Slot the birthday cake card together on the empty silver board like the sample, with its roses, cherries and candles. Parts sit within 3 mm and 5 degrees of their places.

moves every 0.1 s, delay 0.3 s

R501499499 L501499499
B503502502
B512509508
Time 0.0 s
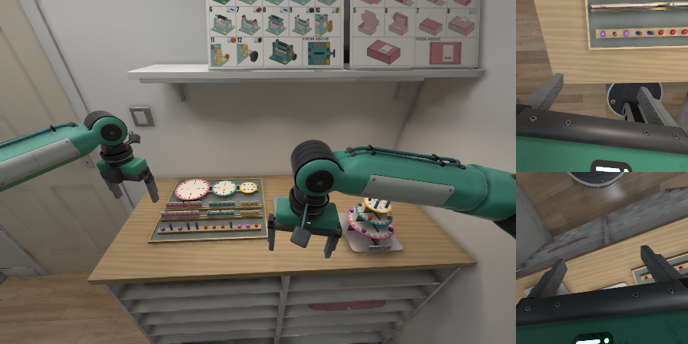C534 R522597320501600500401501515110e613555309 L409597364500600500599500485110e351557292

B524517517
B534525524
B542531530
B547536533
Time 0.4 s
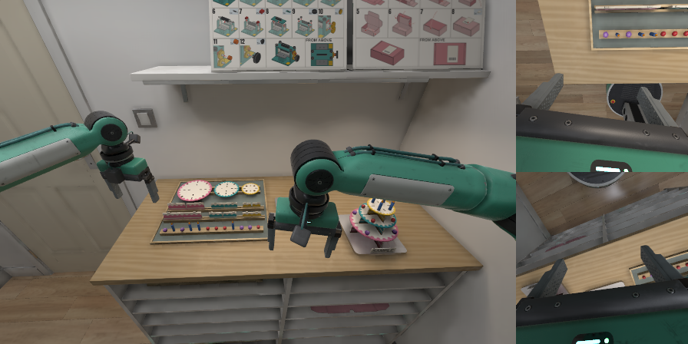C533 R522597321500600501401500515110e613555309 L409597364499600501599501485110e351557293

B548537535
L500497496 B546535534
B541531530
B534525525
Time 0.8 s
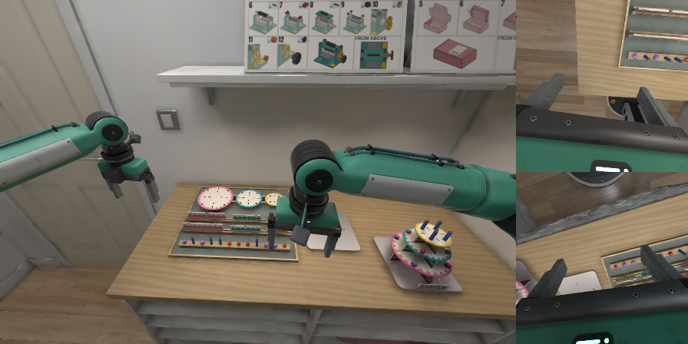C534 R522597320501600500401501515110e616555305 L409598364500600500599500485110e354557290

B524518518
B513509509
hold
hold
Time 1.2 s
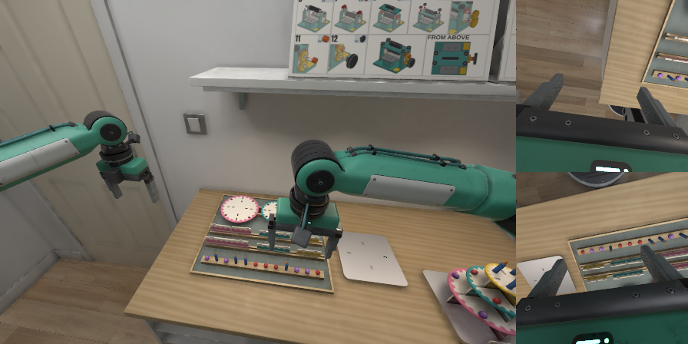C534 R523597319501600500401501515110e616555306 L409598363500600500599500485110e353556290

hold
hold
hold
hold
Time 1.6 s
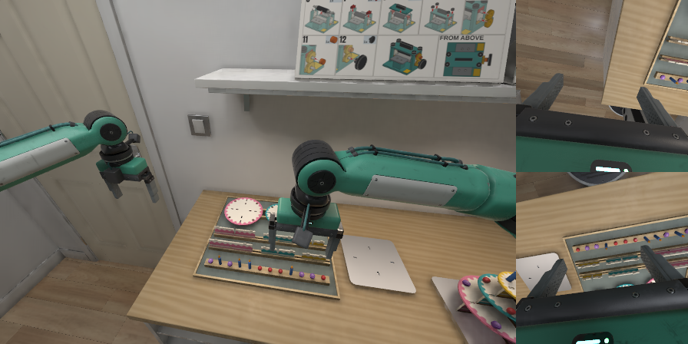C534 R523597320501600501401500515110e613555310 L409597363500600500599501485110e351556292

hold
R502499497
hold
R501499499500500500460
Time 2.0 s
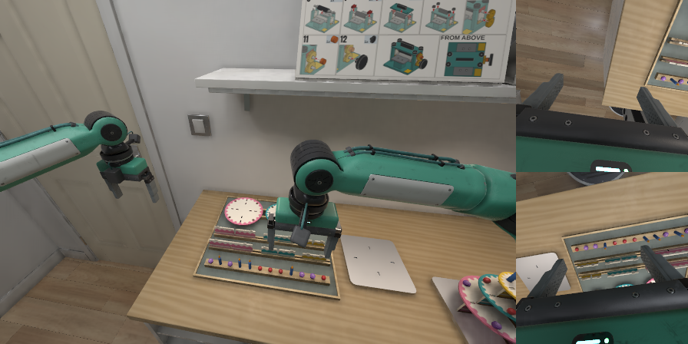C534 R522597320501600500401501515110e613555309 L409598364500600500599500485110e351556291

R496503505500497500460
R488509513500492500460
R478513525500484500460
R469513536501476500460
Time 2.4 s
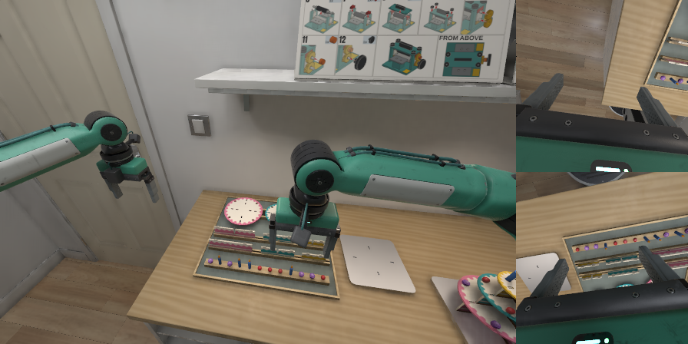C534 R522597320501600500401501515093e613555309 L409597364500600500599500485110e351556292

R465512541501471501478
R465512540501468501500
R467512538501467501500
R469512537501467500500e460503512
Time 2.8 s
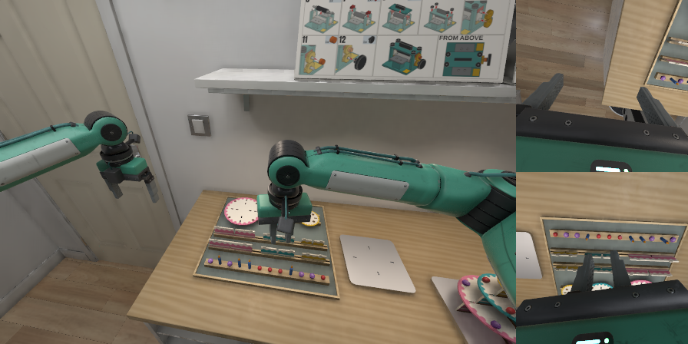C534 R511602333501600500401501487022e604559315 L409597364500600500599500485110e351557292

R470514536501467500500e462504510
R469516536501467501500e461507508
R470521535501467501500e458511507
R471525535501467500500e458512504
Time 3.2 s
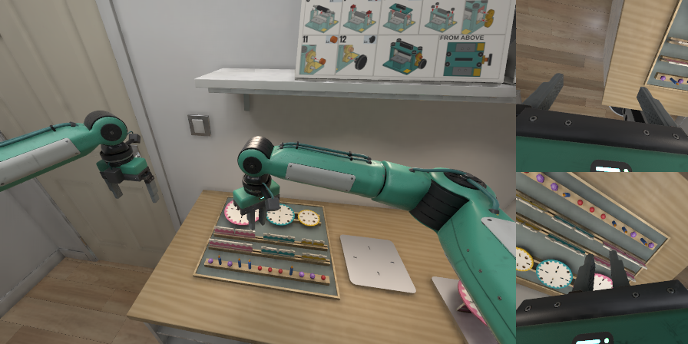C534 R497608349501600500418500443022e587561321 L409597363500600500599500485110e351556291

R473532532502468500500e457514503
R477541527502470501500e461520501
R485541519501476501500e471521499
R493536510501484500500
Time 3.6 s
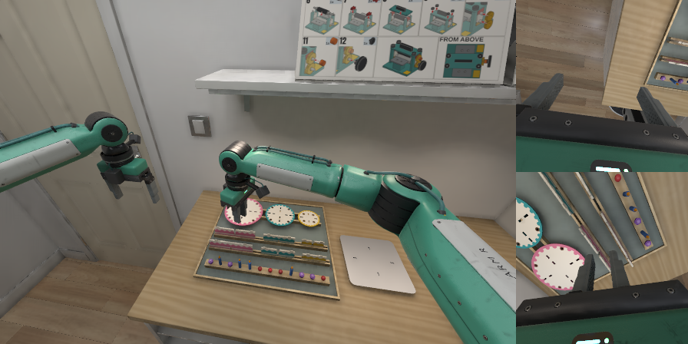C534 R484619364501600499455499411022e570566323 L409598363500600500599500485110e351557291

R498523503501492500500
R500509499501497501500
R501500499
hold
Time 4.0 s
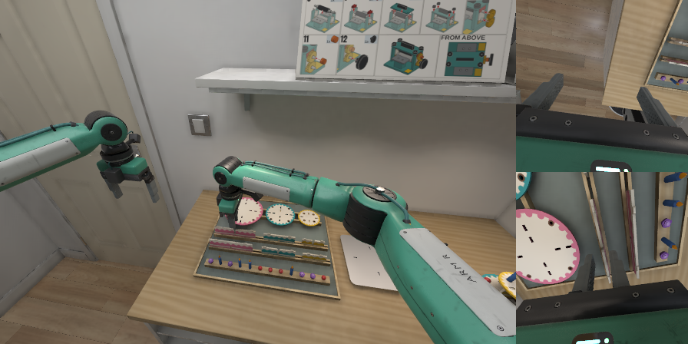C534 R479635371501600499484500401022e558573323 L409597363500600500599500485110e352556291

hold
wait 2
R502498498
hold
R501498498
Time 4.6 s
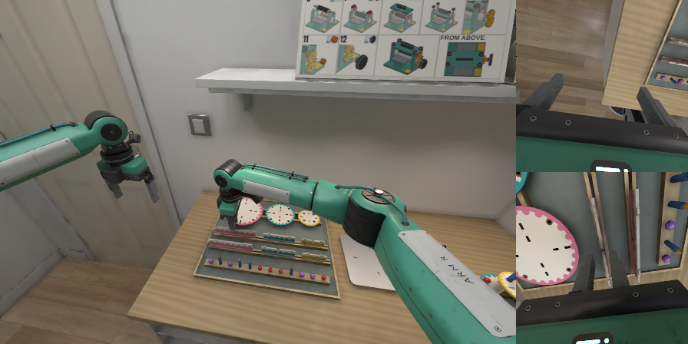C534 R478636372500600500485500401022e558575323 L409597363500600500599500485110e352556291

hold
hold
R501506498500500499500
R501513497
R501518498
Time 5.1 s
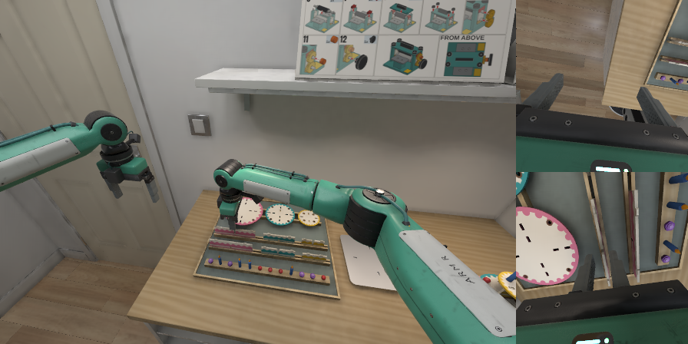C534 R479636371500600500485500401022e558574323 L409597363500600500599500485110e352556291

R502518499
R501515498
R501511498
R501505499
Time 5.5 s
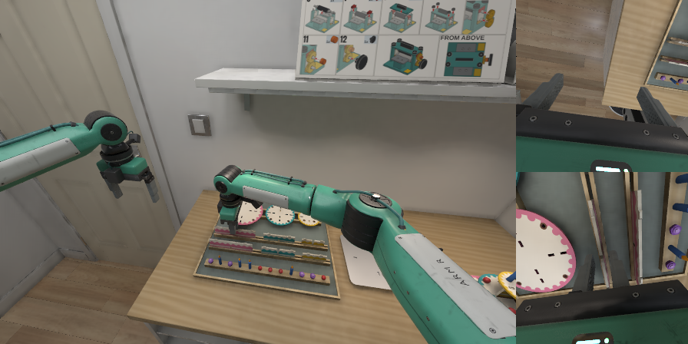C534 R479642371501600500485500401022e558577323 L409597363500600500599500485110e352556291

hold
hold
R501499498500499500478
hold
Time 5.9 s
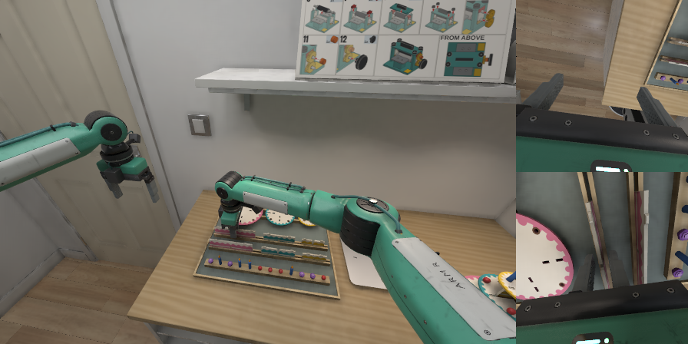C534 R479646371501600500485500401022e557580322 L409597363500600500599500485110e352556291

R501499499500500500500
hold
hold
hold
R501488499
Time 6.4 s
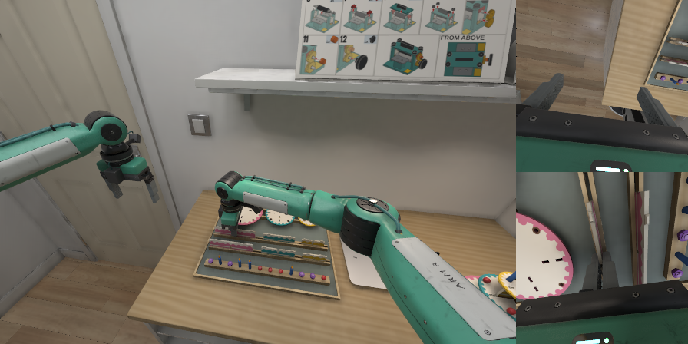C534 R479646371501600500485500401003e557580322 L409597363500600500599500485110e351556291

R503476498
R516466496e517482503
R531463493e534479502
R546468490e546483500
R556478488e555489495
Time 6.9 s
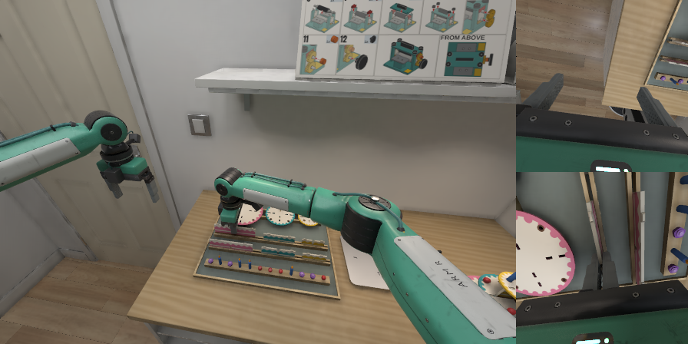C534 R479641371501600500485500401003e558578322 L409597363500600500599500485110e352556291

R561486487e557494491
R562491487e556497487
R562496487e555500483
R562498487e553500480
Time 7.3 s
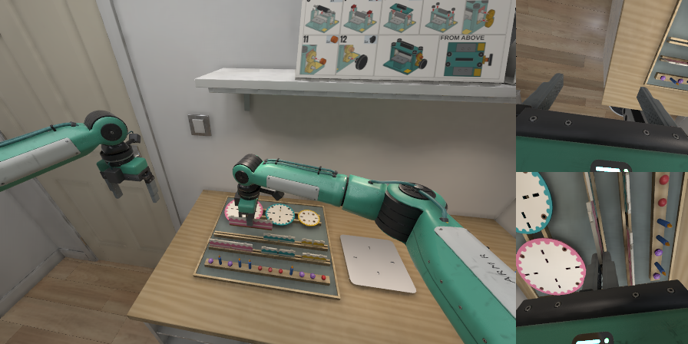C534 R496629368501600501485501401003e578570322 L409597363500600500599500485110e351556292

R562501486e551501477
R562502487e549500474
R562503487e547502471
R562504487e544501469
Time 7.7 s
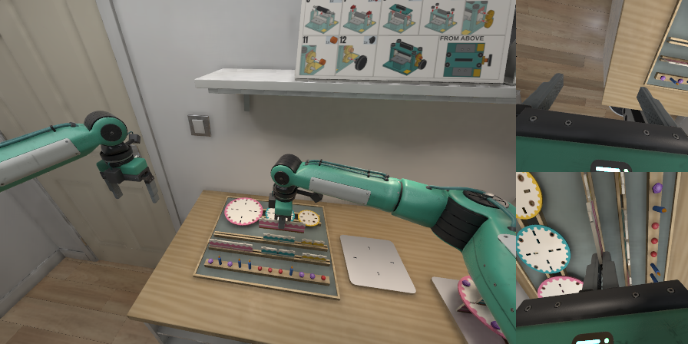C534 R522627363501600501485501401003e603570315 L409598363500600500599500485110e351557291

R561506487e541503467
R561507487e539501465
R561509487e536501464
R560511488e532502464
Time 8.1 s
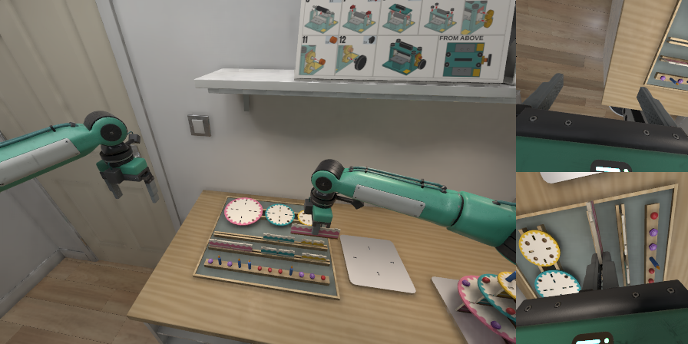C534 R549628357501600500485500401003e624570302 L409597363500600500599500485110e351557291

R559512488e528503464
R556514488e524503466
R544516490
R530517493
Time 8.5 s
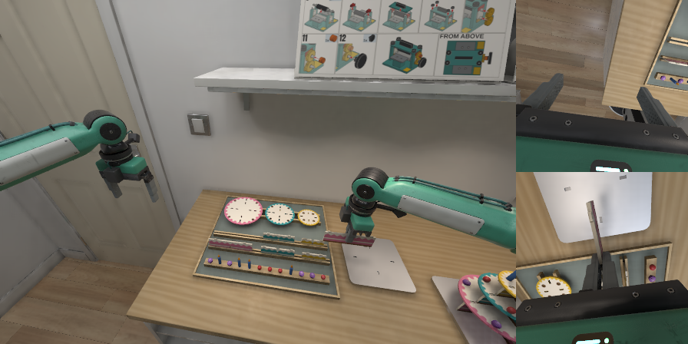C534 R574631353501600500485500401003e640570286 L409597363500600500599500485110e351556292

R516513497
R506509499
R500505499
R499503499
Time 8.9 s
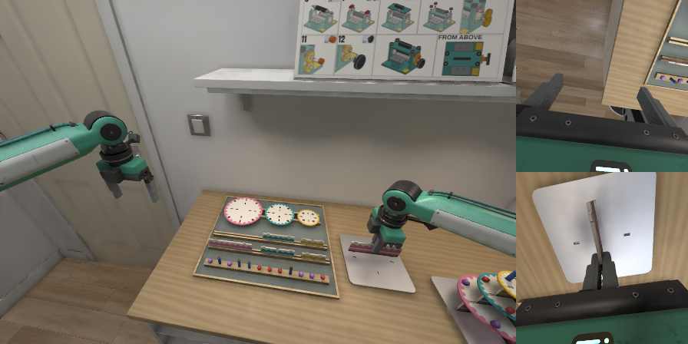C534 R593639349501600500485500401003e648572274 L409597364500600500599500485110e351556292

hold
hold
hold
hold
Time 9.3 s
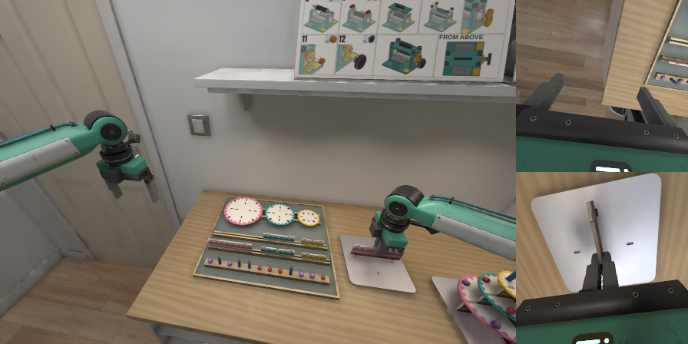C534 R595642349501600500485500401003e648573273 L409597364500600500599500485110e351556292

hold
R499499499
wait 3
R501502498
R502504497
R501505497
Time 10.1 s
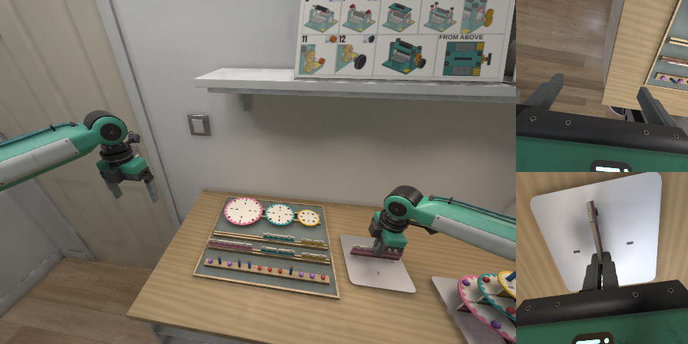C534 R595642349501600500485500401003e648573274 L409597364500600500599500485110e351556292

R500504499
R500503499
R500502499
R500503499
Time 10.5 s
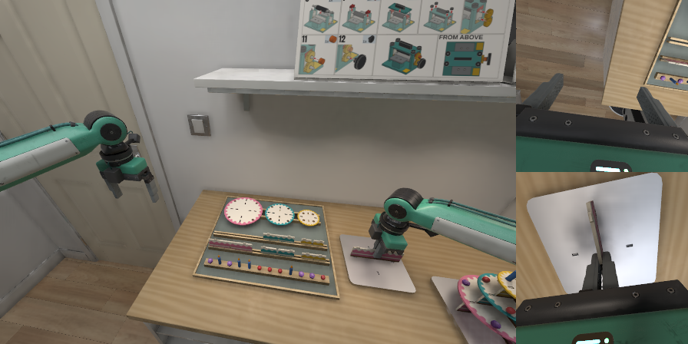C534 R595644348501600500485500401003e648574273 L409597364500600500599500485110e351556292

R500503499
hold
hold
R500499499
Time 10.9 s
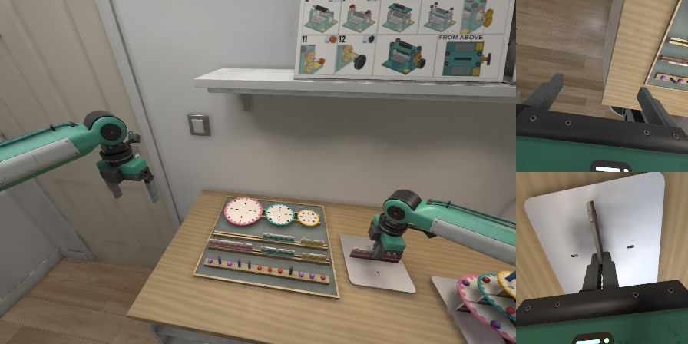C534 R595645348501600500485500401003e648574273 L409597364500600500599500485110e351556292

hold
hold
hold
R500499499500500500517
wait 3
R500495499
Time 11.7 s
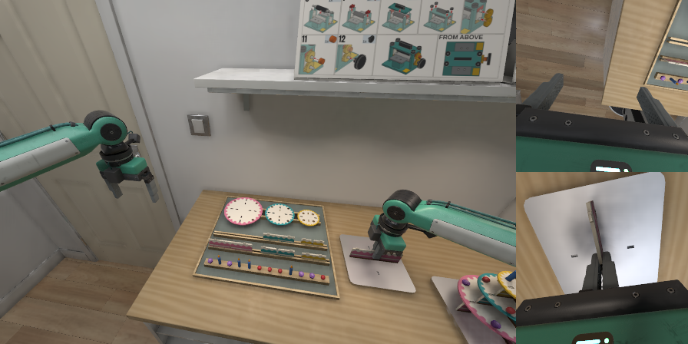C534 R595645348501600500485500401009e648574273 L409597364500600500599500485110e351556292

R500483499
R491473500
R469472501
R448478503
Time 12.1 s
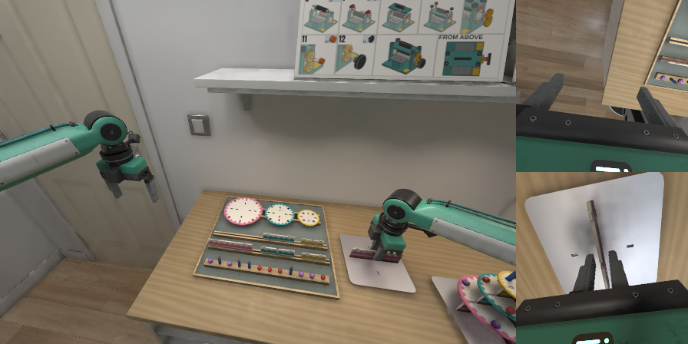C534 R595644348501600499485500401020e648574273 L409597364500600500599500485110e351556292

R438485504500500500500e474497538
R436489505e470496540
R436492504
R435494503
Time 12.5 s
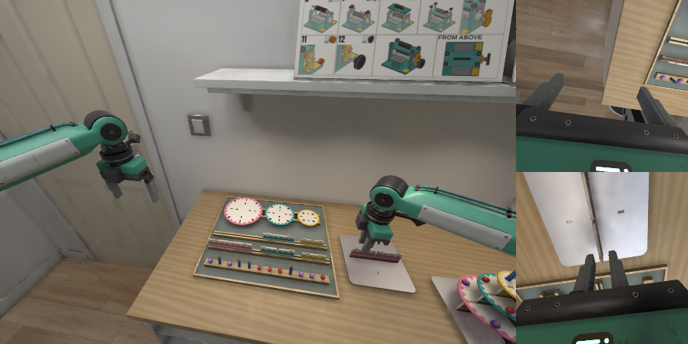C534 R579634349501600500485500401020e644572280 L409597364500600500599500485110e351556292

R435495503500500501500
R436497503e455501536
R436498504
R436498504
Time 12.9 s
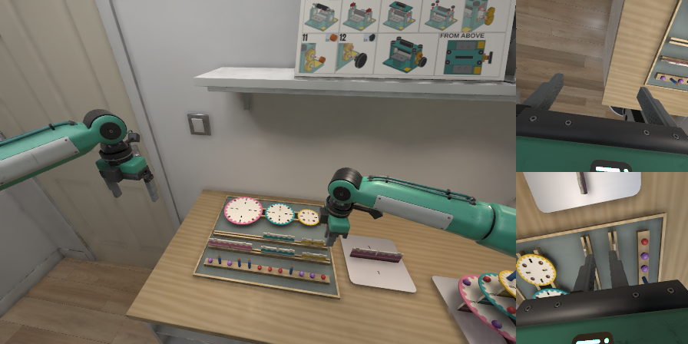C534 R551630352501600500485500401020e630571297 L409596364500600500599500485110e351556292

R436500503
R437500504
R437501504e443501521
R436502504e442501517
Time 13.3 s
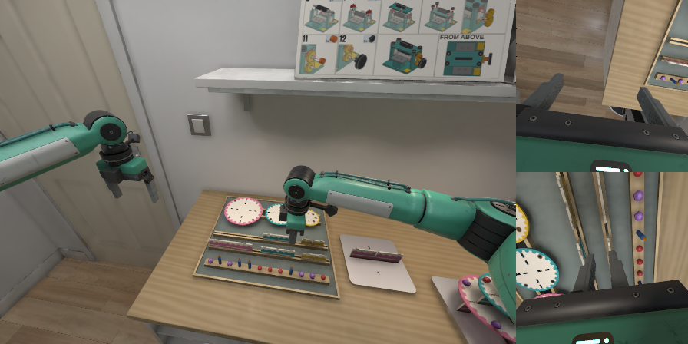C534 R523630354501600500485500401020e609572311 L409597363500600500599500485110e351556291

R438504504e441503513
R446507503e447506508
R461510502e459507504
R477510501
